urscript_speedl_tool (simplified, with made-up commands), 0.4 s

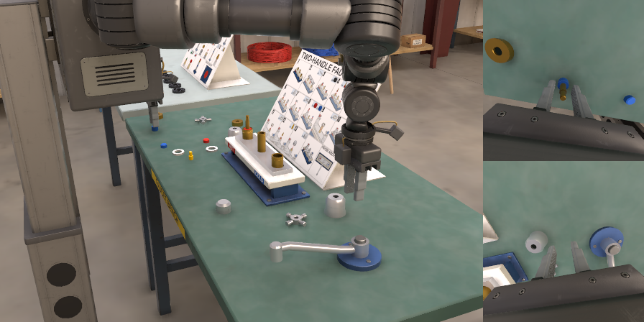R 233 553 1031, 0 100 0, 36 0 -93, 29. L -307 613 1665, 0 100 0, 36 0 -93, 32. Base. Camera 1505, -1 42 91, 100 2 0

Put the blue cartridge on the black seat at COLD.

right: speedl(in_tool([0.000, 0.000, 0.000, 0.00, 0.00, 0.00]), a=5)
right: rq_move(189)
left: speedl(in_tool([0.000, -0.001, 0.001, 0.00, -0.01, 0.00]), a=5)
left: rq_move(255)
set_base([0.000, 0.000, 0.000])
